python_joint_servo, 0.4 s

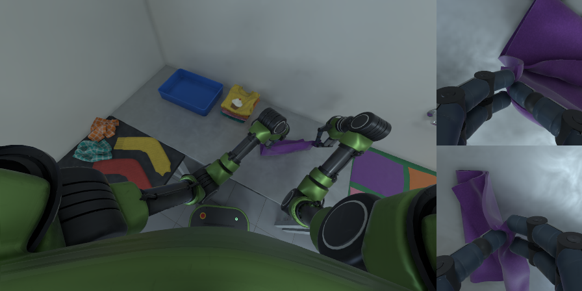R joints 34 13 121 25 -100 152, 481 -435 169, 0 0 -100, -99 -10 0, 0, tips 0 -11 146, 12 6 147, -12 6 146. L joints -46 26 93 10 -81 166, 470 -217 130, 0 0 -100, 47 -88 0, 0, tips 0 9 145, 12 -4 147, -12 -5 147. Torso joints 598. Base. Head 5 62. Camera 97 4 784, 47 4 -88, 9 -100 0
right.servo_j([0.592, 0.232, 2.104, 0.434, -1.746, 2.653])
right.gripper.move(0.000)
right.move_thumb(0.000, -0.011, 0.146)
right.move_index(0.012, 0.006, 0.147)
right.move_middle(-0.012, 0.006, 0.146)
left.servo_j([-0.811, 0.457, 1.627, 0.176, -1.406, 2.901])
left.gripper.move(0.000)
left.move_thumb(0.000, 0.009, 0.145)
left.move_index(0.012, -0.004, 0.147)
left.move_middle(-0.012, -0.005, 0.147)
torso.move(0.598)
base.move(0.000, 0.000, 0.000)
head.move(0.089, 1.083)

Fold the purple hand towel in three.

right.servo_j([0.456, 0.223, 2.118, 0.393, -1.730, 2.701])
right.move_thumb(0.000, 0.007, 0.137)
right.move_index(0.012, -0.007, 0.141)
right.move_middle(-0.012, -0.006, 0.141)
left.servo_j([-0.735, 0.380, 1.749, 0.180, -1.451, 2.904])
left.move_thumb(0.000, -0.008, 0.137)
left.move_index(0.012, 0.009, 0.140)
left.move_middle(-0.012, 0.008, 0.141)
base.move(0.004, -0.017, -0.056)
